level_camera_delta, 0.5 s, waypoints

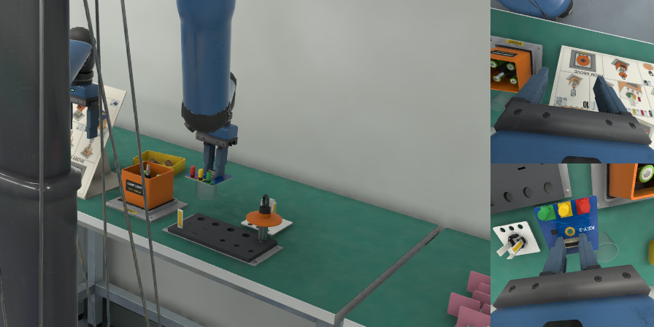R -32 651 1741, -1 100 0, -82 -1 57, 25. L -381 584 1785, 0 100 0, -82 0 57, 79. Base. Camera 765, 2 34 94, 100 -7 0

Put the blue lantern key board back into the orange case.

R382469511499500504487 L500500500 B500500500
